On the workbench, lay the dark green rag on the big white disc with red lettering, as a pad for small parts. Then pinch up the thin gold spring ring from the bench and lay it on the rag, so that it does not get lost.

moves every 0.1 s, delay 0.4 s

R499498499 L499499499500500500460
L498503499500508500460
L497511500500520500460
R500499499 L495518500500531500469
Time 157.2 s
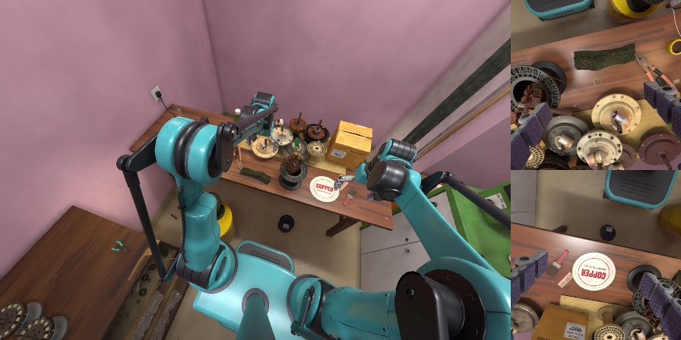C558 R592655325502600500406502535116e549547240 L507661387495600501406495535116e474554296

L494521500500536500500
L494521500500537500500
L494521500500537500500
L495521500500537500500
L495522500500537500500
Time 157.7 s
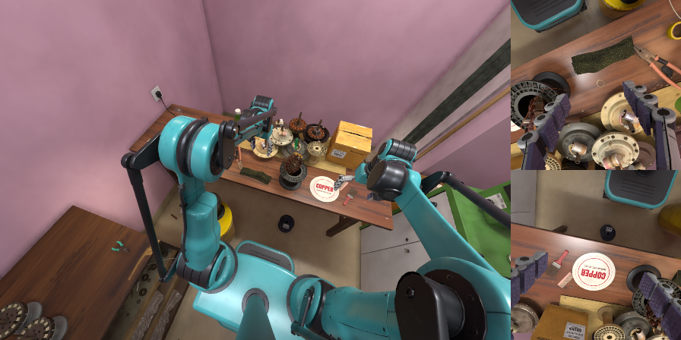C557 R592655325502600500406502535116e549547240 L507665387496600502418495557074e474555298

L495522500500537500500
L495522500500537500500
L494521500500537500500
L494521500501537500500
L494521500501537500500
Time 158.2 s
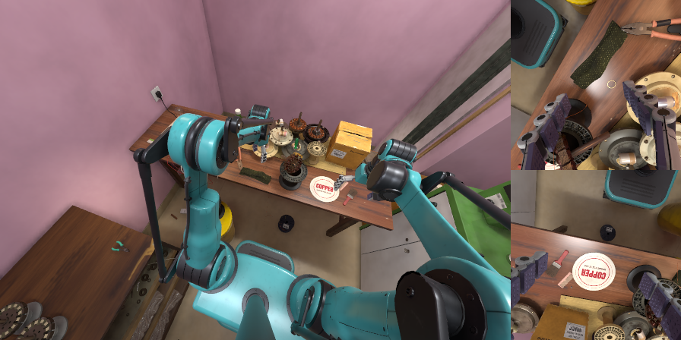C558 R592655325502600500406502535116e549547240 L504675387498600504461495592074e475558303

L495522500500537500500
L496524501500531500500
L495527500500521500500
L495533500500511500500
L494539500
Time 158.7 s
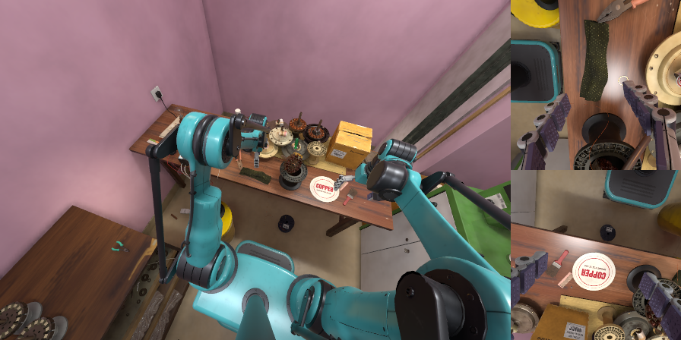C558 R592655325502600500406502535116e549547240 L501686387500600505517495598074e476561308

L495541501
L496539500
L497528500
L498514499
hold
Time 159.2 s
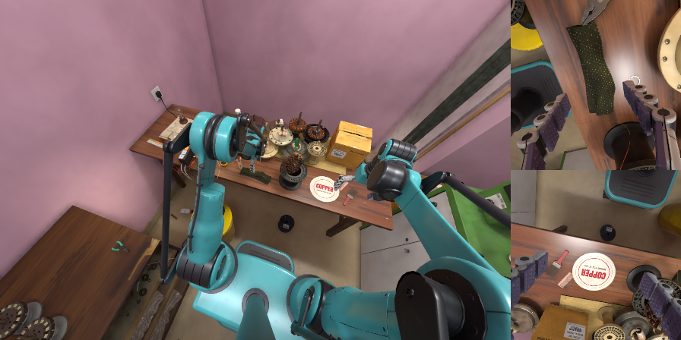C557 R592655325502600500406502535116e549547240 L499701387502600505541495591074e477568317

hold
L500498499
hold
hold
hold
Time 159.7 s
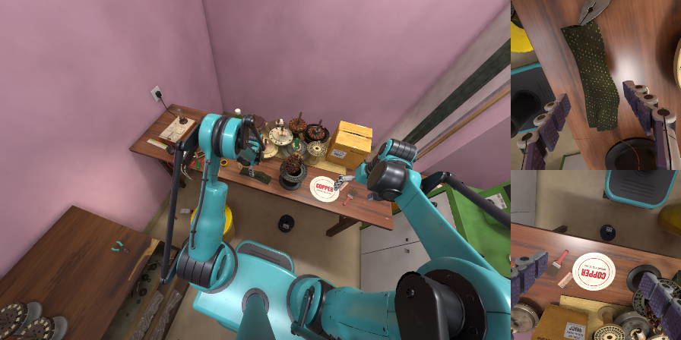C558 R592655325502600500406502535116e549547240 L498710387502600505541495591074e479575324

L500497499
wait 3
L501509499
L503519498
L504527498
L503528499
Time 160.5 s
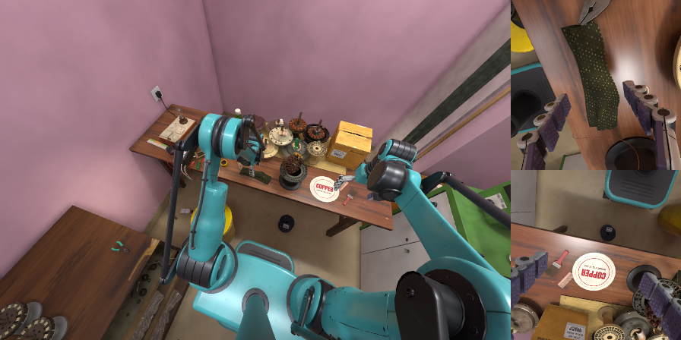C558 R592655325502600500406502535116e549547240 L498710387502600505541495591074e479574323

L501524499
L500518499
L500510499
L500504499
hold
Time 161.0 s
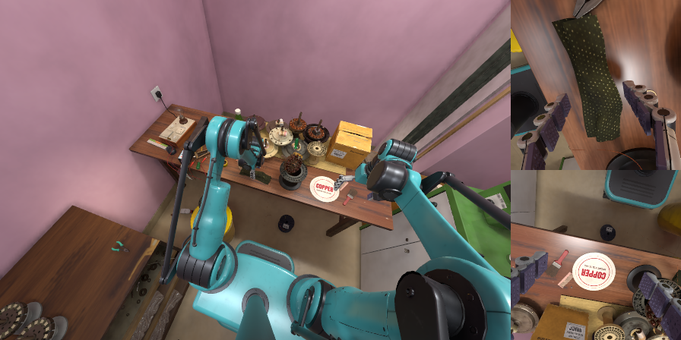C558 R592655325502600500406502535116e549547240 L499719387502600505541495591074e481580328

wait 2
L499498499500500500460
L499498499500500500460
L499498499500500500460
L500499500500500500460
L500499500500500500460
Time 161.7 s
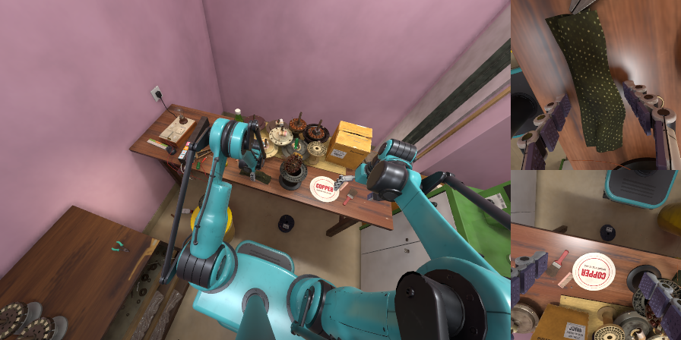C558 R592655325502600500406502535116e549547240 L499723387502600505541495591074e482584331

L500499499500500500490
L500498499500500500493
hold
L500498499500500500492
L499498499500500500492
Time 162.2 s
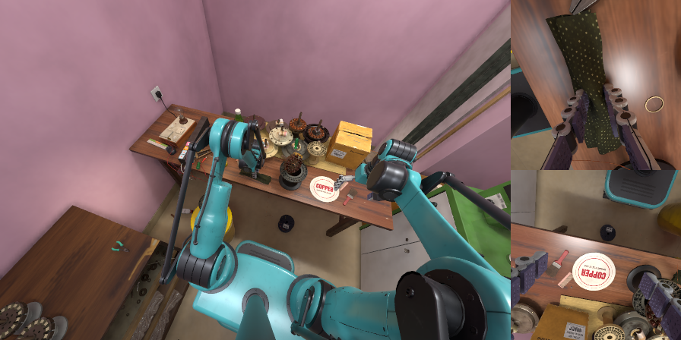C558 R592655325502600500406502535116e549547240 L499723387501600504541495591014e482584331

hold
hold
hold
L500499500
hold
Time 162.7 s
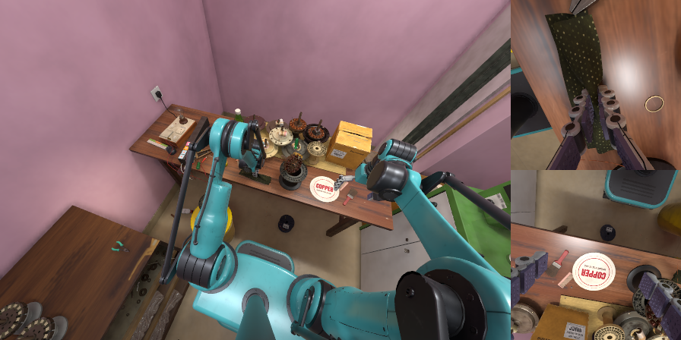C558 R592655325502600500406502535116e549547240 L499723387501600504541496591007e482584331

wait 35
L500492499
L499481498
L499468497
L498459494501500500495
L497455492
L497456491
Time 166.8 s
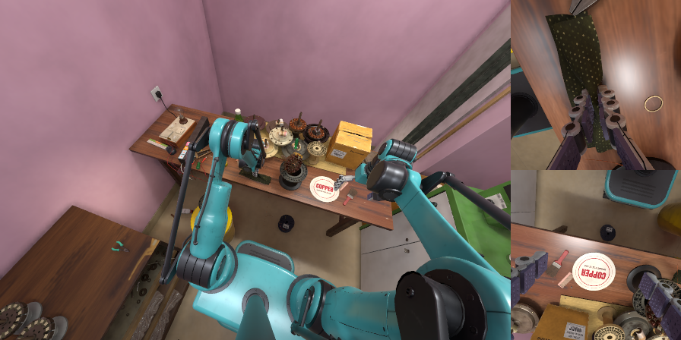C558 R592655325502600499406502535116e549547240 L499722387501600504541496591006e482584330

L497465492
L498479495
hold
hold
hold
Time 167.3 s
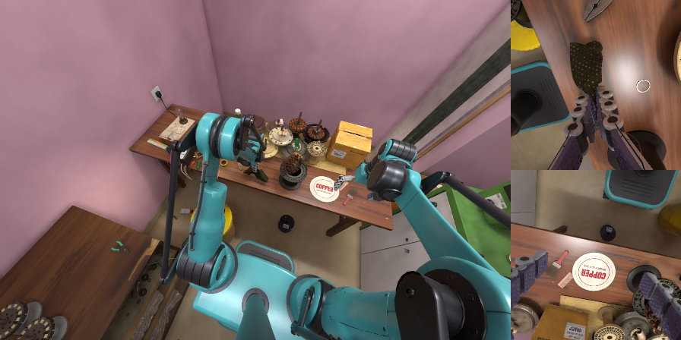C557 R592655325502600499406502535116e549547240 L499705385501600505541495591002e479572321

hold
hold
hold
hold
hold
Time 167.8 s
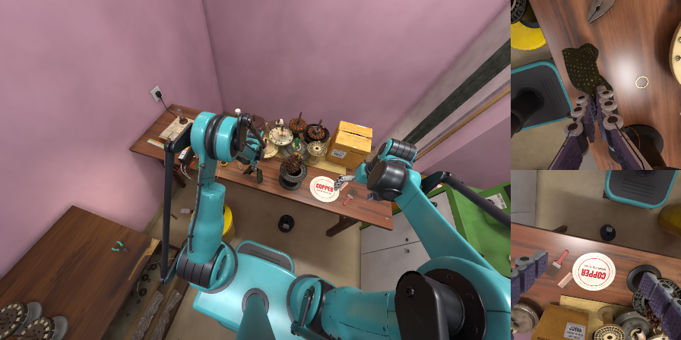C558 R592655325502600499406502535116e549547240 L498702384501600505541495591002e478568317

hold
hold
R501498498 L501497497
R512498492 L507487488
R524498485 L514475478
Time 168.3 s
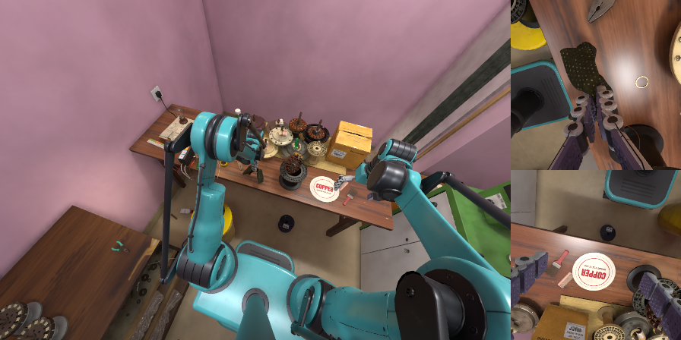C558 R592655325502600500406502535116e549547240 L498702384501600505541495591002e478568317

R535498478 L521464467
R538498476 L526459462
R534499478 L530459460
R527499483 L534462461
R516499490 L540467463
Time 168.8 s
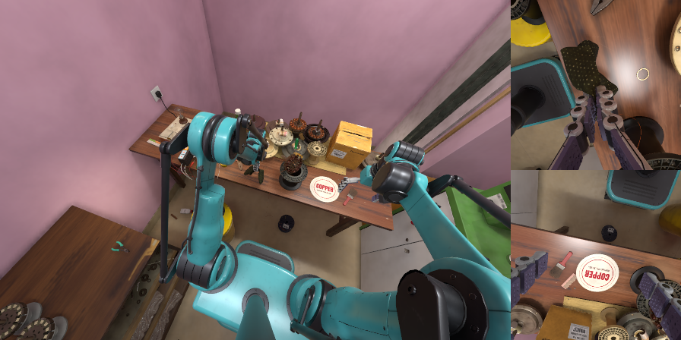C558 R598655322501600500406502535116e550547239 L501697379501600505541495591002e478565313

R507498495 L546473465
L552481468
L556487471
L559493475
L560496478
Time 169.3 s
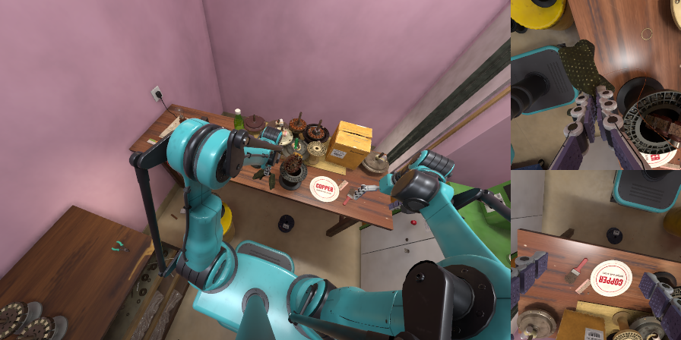C557 R610655315501600500406501535116e551547240 L516681363501600505541495591002e478555295

L561499479
L561500480
L562501483
L562502488
L563505496
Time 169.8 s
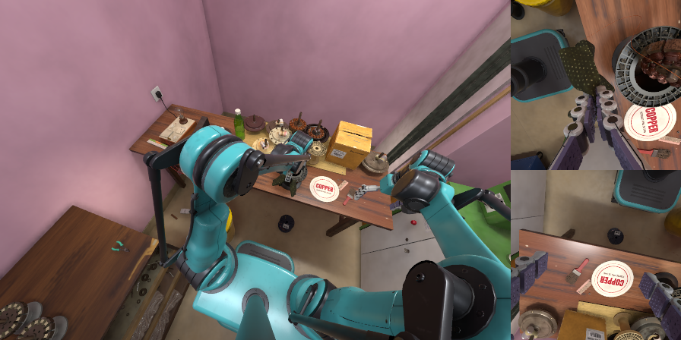C557 R610655315502600500406502535116e551547240 L541677352500600505541495591002e484554290

L562508504
L560512514
L556515523
L552520529
L547526531
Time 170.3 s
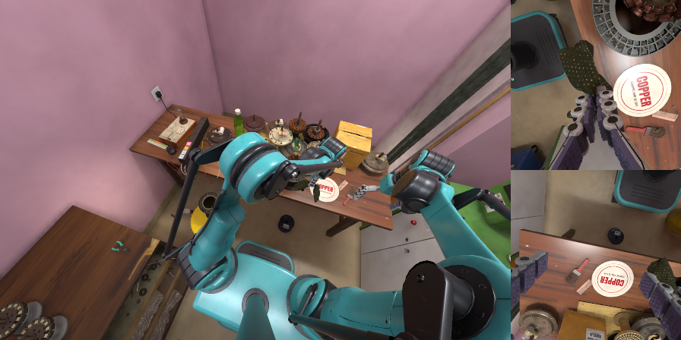C557 R610655315502600500406502535116e551547240 L569678347500600505541495591002e498560292

L539534527
L531541522
L521541515
L512536510
L505523505
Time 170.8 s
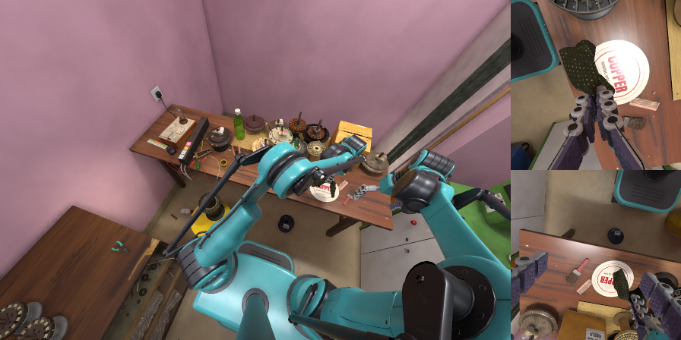C557 R610655315502600500406502535116e551547240 L592687357500600504541496591002e514577301

hold
hold
hold
hold
hold
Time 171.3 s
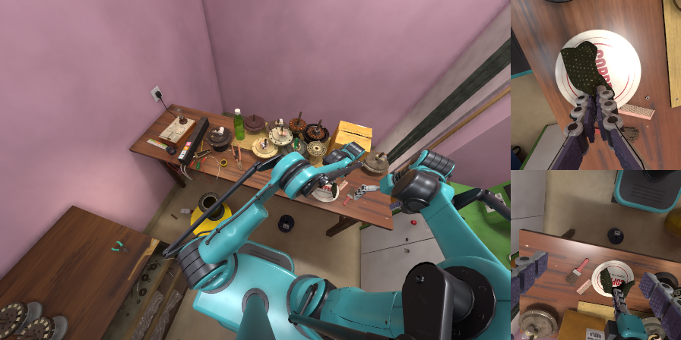C558 R610655314502600500406502535116e550547240 L600703362501600505541495591002e523593307

R498498499
R498497499 L498498499
hold
R498497499
hold
hold
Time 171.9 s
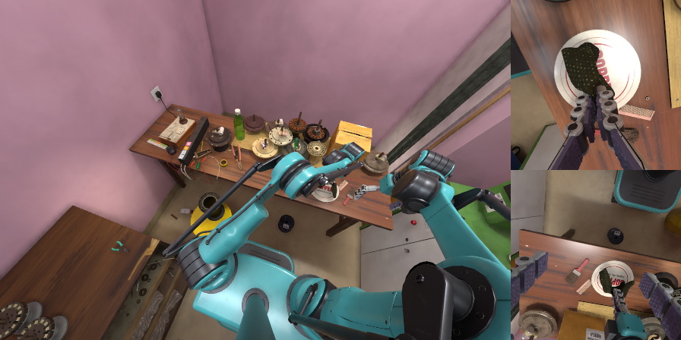C557 R610655314502600500406502535116e550547240 L600703363501600505541495591002e524594308

L499510501
L499520502
L499527503
L499526502
L499525501
L499524500
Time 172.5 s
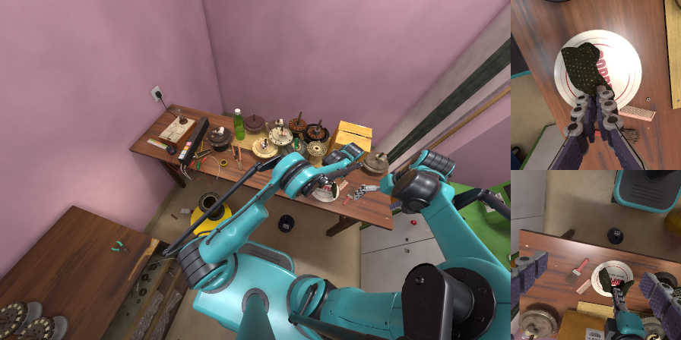C557 R609654314502600500406502535116e550547240 L600705363501600505541495591002e524594308

L499521500
L499518499
L499511499
hold
hold
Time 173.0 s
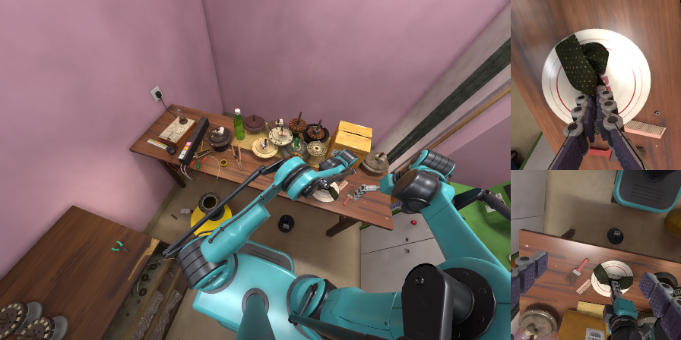C557 R609654314502600500406502535116e550547240 L600717364501600505541495591002e527602310

hold
hold
L498499500500500500540
L498499500500500500540
L498499500500500500540
L499498499500500500529
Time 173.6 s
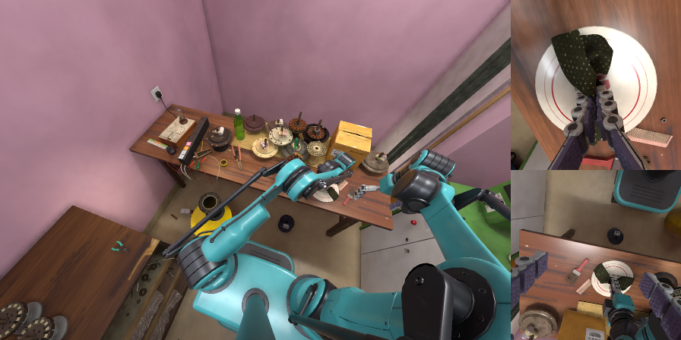C557 R609654314502600500406502535116e550547240 L600721364501600505541495591002e528605311

hold
hold
hold
L499488499
L498473499
